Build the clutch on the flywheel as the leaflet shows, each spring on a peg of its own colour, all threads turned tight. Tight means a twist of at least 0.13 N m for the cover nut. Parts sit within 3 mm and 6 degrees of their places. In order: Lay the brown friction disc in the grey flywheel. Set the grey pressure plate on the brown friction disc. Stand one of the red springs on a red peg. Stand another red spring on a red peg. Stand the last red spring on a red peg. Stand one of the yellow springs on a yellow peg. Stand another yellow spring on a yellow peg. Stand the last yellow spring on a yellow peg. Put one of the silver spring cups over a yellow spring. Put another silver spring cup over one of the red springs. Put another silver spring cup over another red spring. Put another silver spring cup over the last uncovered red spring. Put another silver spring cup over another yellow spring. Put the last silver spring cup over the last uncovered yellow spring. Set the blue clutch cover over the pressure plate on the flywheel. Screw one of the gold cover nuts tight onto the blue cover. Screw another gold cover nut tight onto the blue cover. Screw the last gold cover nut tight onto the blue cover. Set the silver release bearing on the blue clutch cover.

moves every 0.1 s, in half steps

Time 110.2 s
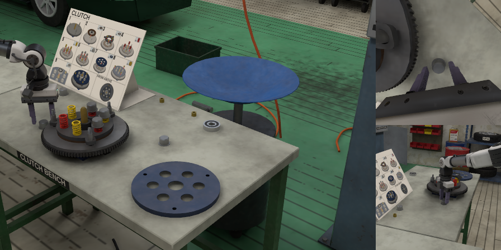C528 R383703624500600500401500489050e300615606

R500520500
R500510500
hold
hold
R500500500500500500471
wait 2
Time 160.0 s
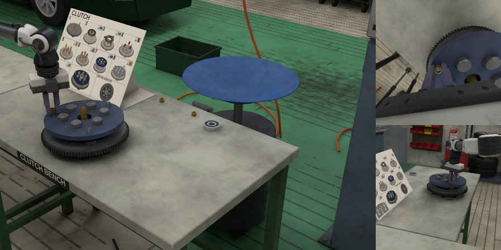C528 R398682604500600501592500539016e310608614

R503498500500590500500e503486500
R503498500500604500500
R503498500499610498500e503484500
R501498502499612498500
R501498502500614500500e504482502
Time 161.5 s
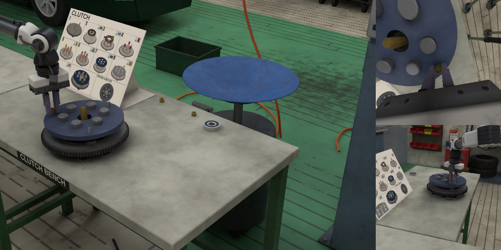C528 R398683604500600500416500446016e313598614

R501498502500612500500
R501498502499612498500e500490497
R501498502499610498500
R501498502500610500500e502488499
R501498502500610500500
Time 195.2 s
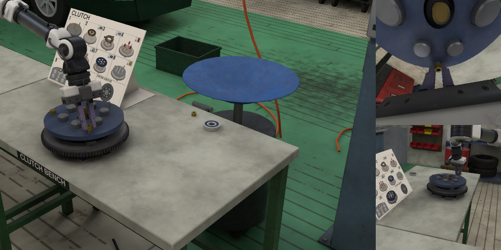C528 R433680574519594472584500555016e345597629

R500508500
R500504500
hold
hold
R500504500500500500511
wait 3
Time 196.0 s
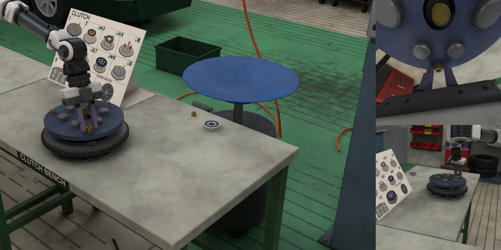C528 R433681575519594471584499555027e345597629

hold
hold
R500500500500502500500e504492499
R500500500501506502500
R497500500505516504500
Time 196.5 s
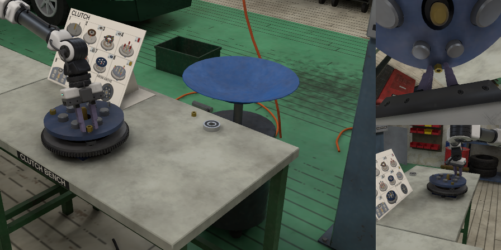C528 R433681574518594471585500552027e346596629

R497500500508526504500
R498500501511532505500
R498502501512536504500
R498502501512538504500
R498502501512538504500
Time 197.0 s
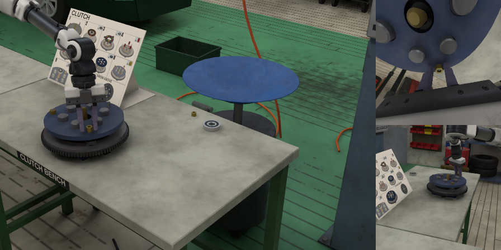C528 R432681574506597478597499523027e354594630

R498500501512536504500e538482498
R498500501514536502500
R498500501513536501500
R500502500512538499500
R501502502513538498500
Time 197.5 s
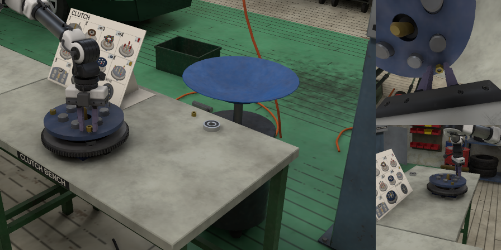C528 R432682575499599489599500489027e362591629

R500500503513536498500e527482493
R501500502513536498500
R501500502512534496500
R503500500509530496500
R501500502506520498500
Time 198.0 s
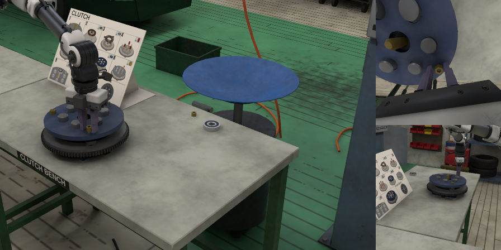C528 R432682575500600500592500460027e368588628

R500500500504512499500
hold
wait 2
R500500500500500500482
hold
hold
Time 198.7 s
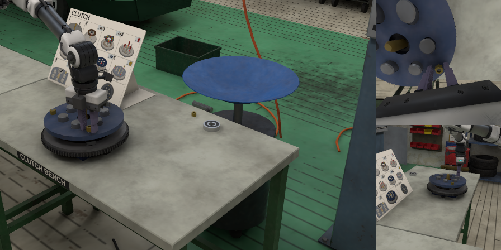C528 R432682575500600501590501457023e369587628

hold
R498500501
hold
R498500501500500500493
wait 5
R498500501500528500500e499496498
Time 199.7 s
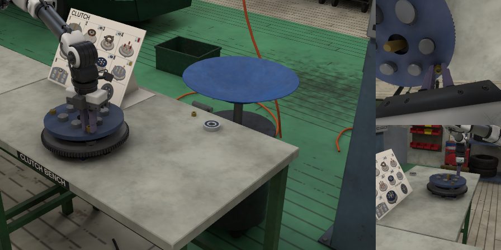C528 R433682575500600501589500455016e369587628

R498500501500562500500
R498500501500588500500e500498500
R498500501498604501500
R498500501498610501500e500498500
R497500502500612500500
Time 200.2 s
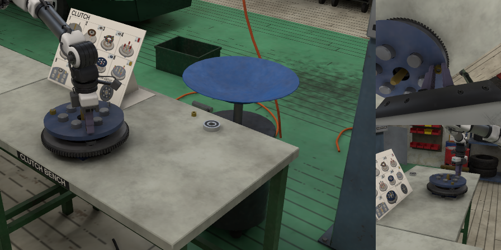C528 R433682575501600500524500403016e369587628

R497500502500612500500
R497500502501612502500e499498498
R497500502501612502500
R497500502501612502500e499496498
R498500504501612502500
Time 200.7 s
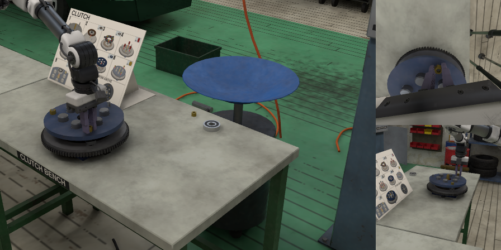C528 R433682575501600501430501428016e369587628

R498500504501612502500e500496500
R498500504500612500500
R498500504501612502500e500496500
R498500504501612502500
R498500504501612502500e500496500
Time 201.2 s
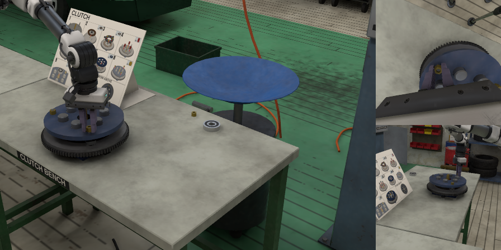C528 R432682575501600500402501521016e369588628

R498500504501612502500
R498500504501612502500e502494499
R501500504501612502500
R501500504501614502500e502496499
R501500504500612500500
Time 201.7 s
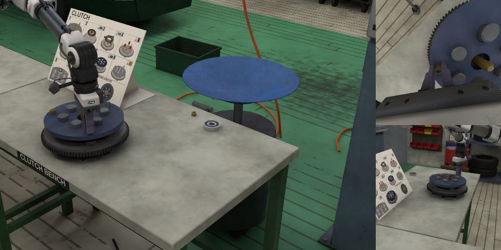C528 R432682575500600500467500594016e369587628

R500500503500612500500e502496499
R500500503501612502500
R500500503500608500511
R500500503500578500500e499498498
R500500503501546502500
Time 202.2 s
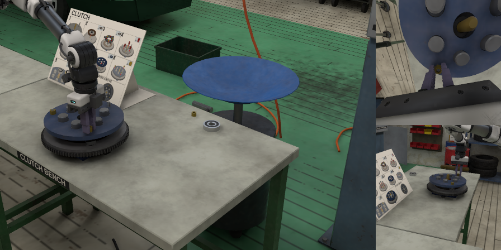C528 R432682575501600500550499587016e369587628

R500500503501520502500
hold
hold
R501500502500500500500
R500500500
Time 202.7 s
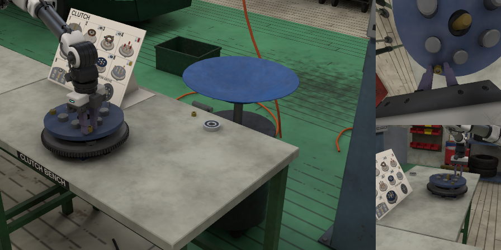C528 R432682575500600500555500583027e369587628

hold
hold
hold
R500500500500470500500
R500500500500438500500
R500500500500412500500e502498499
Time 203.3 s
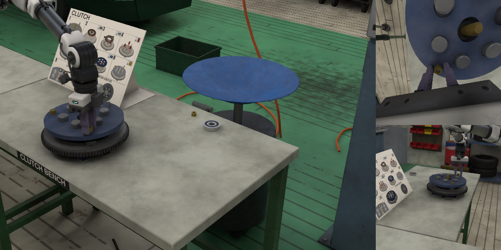C528 R432682575500600500528500596027e369588628

R500500500501398502500
R500500500501390502500e503496498
R500500500502390499500
R500500500502390499500e500498500
R500500500500388500500
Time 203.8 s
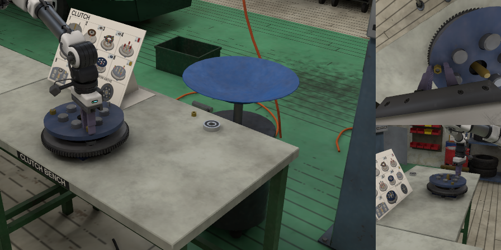C528 R432682575500600501435500576027e369587628

R500500500500388500500e500500500
R500500500500390500500
R500500500502390499500e502498499
R500500500502390499500
R500500500500390500500e502498499
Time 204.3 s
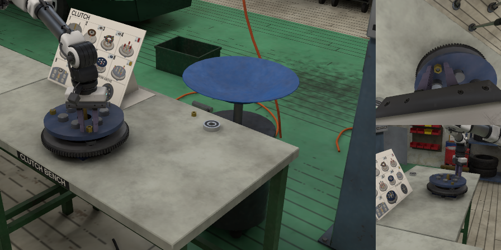C528 R432682575501600501401501485027e369587628

R500500500500388500500
R500500500500388500500e502498499
R500500500500390500500
R500500500500390500500e502498499
R500500500500390500500
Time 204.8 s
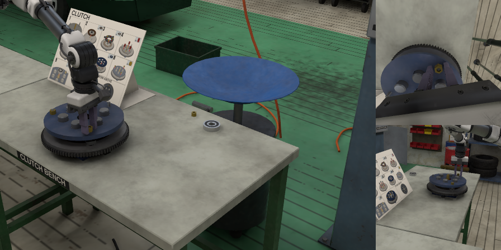C528 R432682575500600501460501408027e369587628

R500500500500390500500e502498499
R500500500500388500500
R500500500500388500500e502500499
R500500500500390500500
R500500500500390500500e502498499
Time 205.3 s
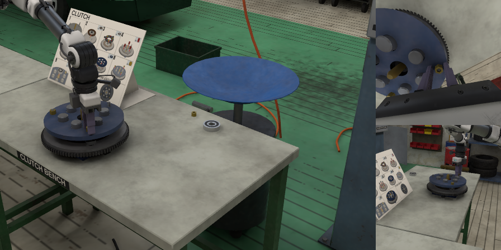C528 R432682575500600500557500418027e369588628

R500500500500390500500
R500500500500390500500e502498499
R500500500500394500482
R500500500500422500500
R500500500500454500500
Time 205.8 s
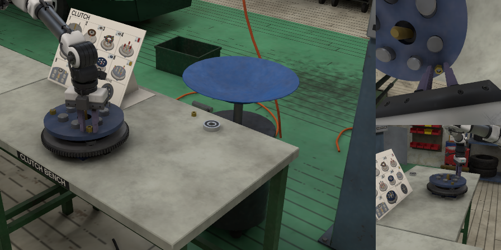C528 R432682575500600500599500488020e369588628

R500500500500478500500
hold
hold
R498500501501502502493
hold
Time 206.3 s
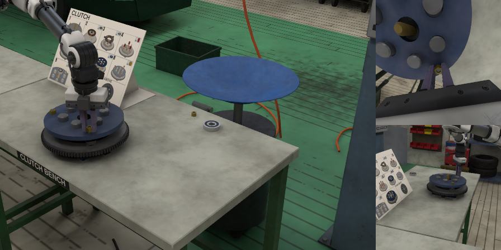C528 R432682575500600500600500494016e369588628

R498500501500500500500
hold
hold
R497500500500530500500e502492496
R498500501501562502500
R497500500501588502500
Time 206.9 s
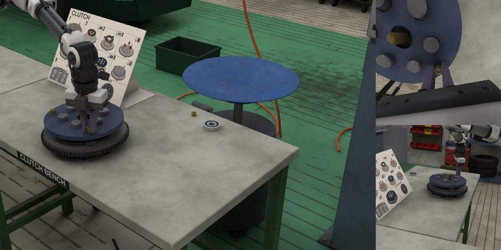C528 R433682575500600501594500466016e369587628

R497500500500604500500e500500500
R497500500500612500500
R497500500501612502500e502496499
R496500501501612502500
R496500501500612500500e499496498
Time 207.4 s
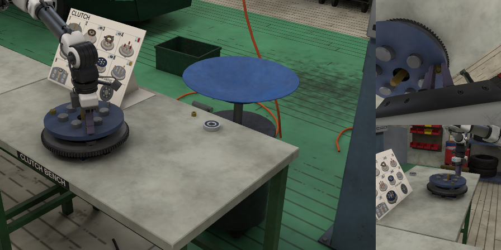C528 R433682575501600500523500403016e369588628

R497500502501612502500
R497500502501614502500e502496499
R497500502501614502500
R495500503501612502500e499496498
R495500503501612502500
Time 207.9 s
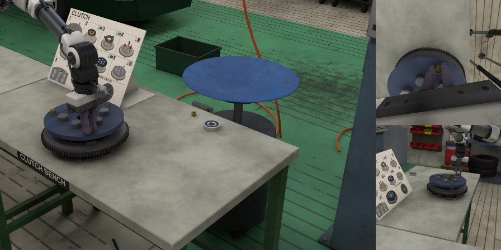C528 R433682574501600500430501429016e369588628

R496500505501612502500e502494499
R496500505501612502500
R498500504501612502500e502494499
R499500506501612502500
R499500506501612502500e499496498
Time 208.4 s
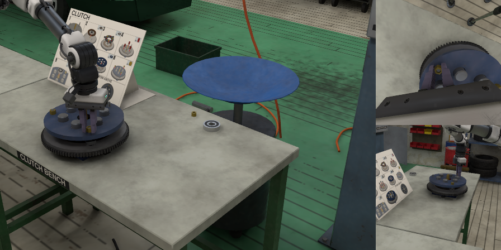C528 R432682574500600500402500522016e369588628

R499500506500612500500
R499500506500612500500e500496500
R499500506500612500500
R501500504500612500500e502496499
R501500504500612500500
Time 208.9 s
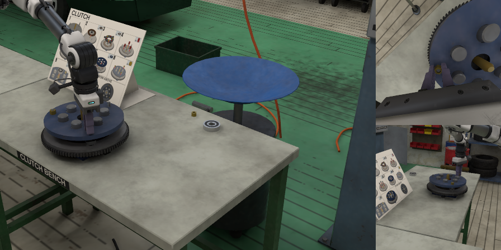C528 R432682575500600500467500594016e369587628

R501500504500612500500e499498498
R501500504500612500500
R502500503500608500511e502496499
R501500502500580500500
R501500502500548500500
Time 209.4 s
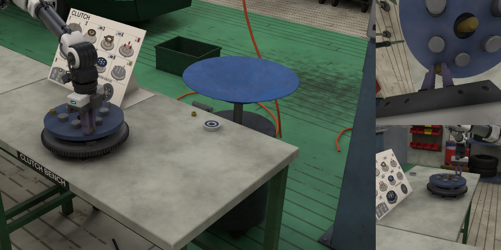C528 R432682575500600501549499587016e369587628

R501500502500522500500
R501500502500508500500
hold
hold
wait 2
R500500500500470500500
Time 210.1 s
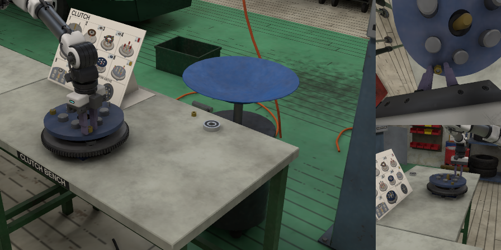C528 R432682575500600501553499585027e369587628

R500500500500438500500e502498499
R500500500500412500500
R500500500500398500500e502498499
R500500500500390500500
R500500500502390499500e502498499
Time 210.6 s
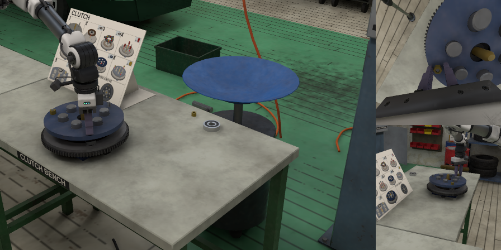C528 R432682575500600500470500595027e369587628

R500500500502390499500
R500500500500390500500e502498499
R500500500500388500500
R500500500500388500500e502500499
R499500498500390500500
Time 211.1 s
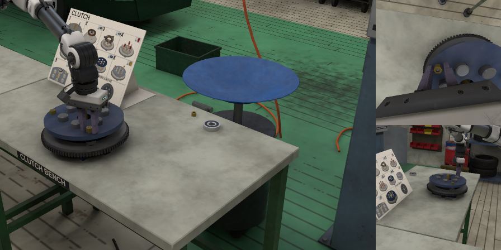C528 R432682575500600501403500525027e369587628

R500500500500390500500e500500500
R500500500500390500500
R500500500500390500500e502498499
R500500500500390500500
R500500500501388502500e502498499
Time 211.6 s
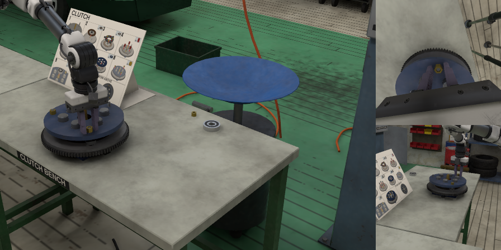C528 R432682575500600500427501432027e369588628

R500500500501388502500
R500500500502390499500
R500498500502390499500e498498501
R500500500500390500500
R500500500500388500500e500498500
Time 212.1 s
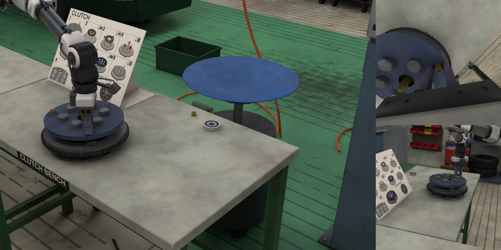C528 R432682575500600501520501402027e369588628

R500500500500388500500
R500500500500390500500e500498500
R500500500500390500500
R500500500502390499500e500500500
R500500500502394499482
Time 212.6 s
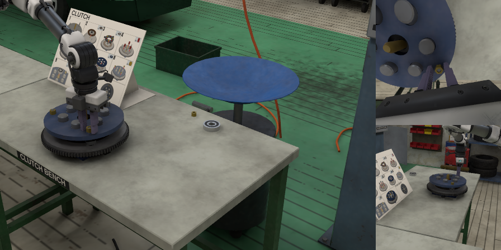C528 R432682575500600501593500464027e369588628

R500500500500422500500e500498500
R500500500500454500500
R500500500500480500500
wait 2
R498500501500500500493
hold
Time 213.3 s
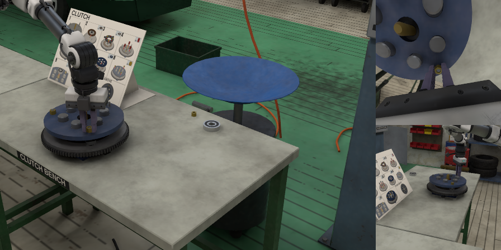C528 R432682575500600501600500494016e369588628

hold
R500500500500530500500
R499500498500564500500
R497500500500590500500e502498499
R497500500498602501500
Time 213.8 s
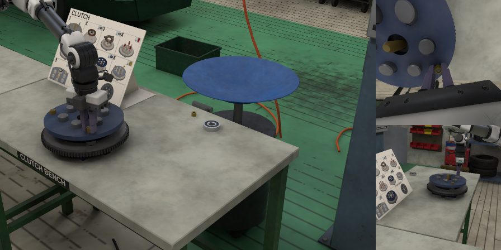C528 R433682575501600501586500449016e369588628

R497500500498610501500e500496497
R497500500500612500500
R496500501501612502500e502496499
R496500501501612502500
R497500502500612503500e500496500
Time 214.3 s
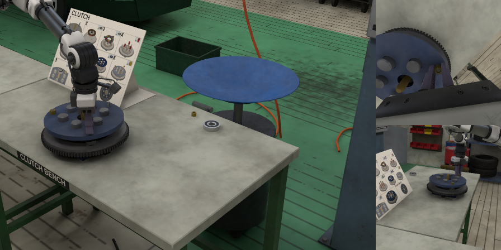C528 R433682575501600501502501400016e369588628

R497500502500612503500
R497500502501612502500e499494498
R497500502500612500500
R495500503501610502500e500494500
R496500505501610502500
